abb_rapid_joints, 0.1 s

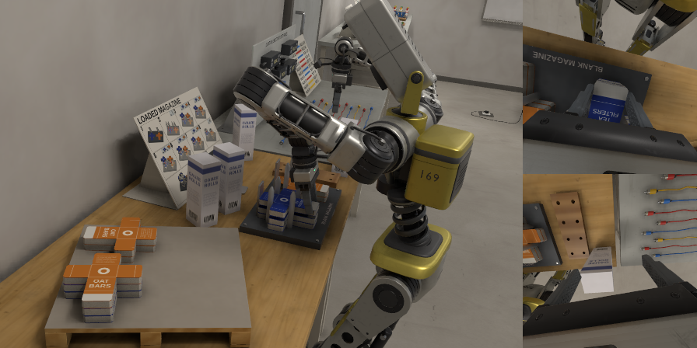R joints 111 74 -94 93 -83 106 -4, 410 -429 243, 0 0 -100, 40 -92 0, 110. L joints 118 19 -127 128 -65 49 102, 242 56 84, -25 -6 -97, -26 97 0, 56. Torso joints 430. Base. Camera -298 1323 771, 45 -80 -40, -85 -52 9
T_ROB_R: MoveAbsJ [111.4,74.3,-93.9,93.3,-83.2,106.2,-4.0], vmax, fine, tool0;
T_ROB_R: g_MoveTo 109.7;
T_ROB_L: MoveAbsJ [117.5,18.6,-126.9,128.1,-65.1,48.8,102.0], vmax, fine, tool0;
T_ROB_L: g_MoveTo 55.5;
Set_torso [430.3];
Set_base [0.0,0.0,0.0];

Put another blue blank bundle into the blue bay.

T_ROB_L: MoveAbsJ [116.8,18.0,-128.0,128.1,-66.8,47.6,102.8], vmax, fine, tool0;
T_ROB_L: g_MoveTo 41.5;
